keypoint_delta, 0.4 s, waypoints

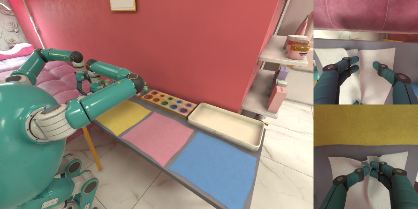R -355 488 774, 0 100 0, -60 0 -80, 0, tips 0 1 141, 12 17 145, -12 15 145. L -490 472 888, 1 100 -1, 61 0 79, 32, tips 0 25 145, 12 -24 147, -12 -24 146. Base. Camera 503, -1 55 83, 100 2 0

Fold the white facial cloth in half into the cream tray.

R500501500500500500500500500t500518488i500482493m500483493 L498498498t500500500i500500500m500500500
